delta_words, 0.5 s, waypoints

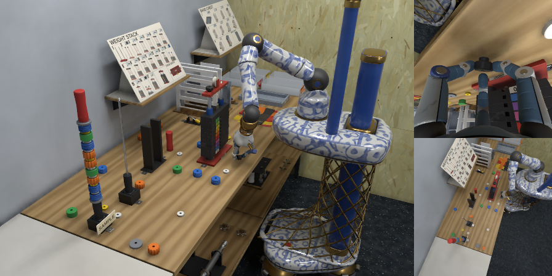R 145 918 1593, -16 94 31, -98 -18 4, 22, tips 0 -23 146, 19 14 146, -9 5 141. Base. Camera 955, 0 46 89, 100 0 0

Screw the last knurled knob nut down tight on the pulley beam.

R right 3 down 1 near 8 tipaway 25 tipleft 12 close 15t500510496i492487495m500499500 B500500500
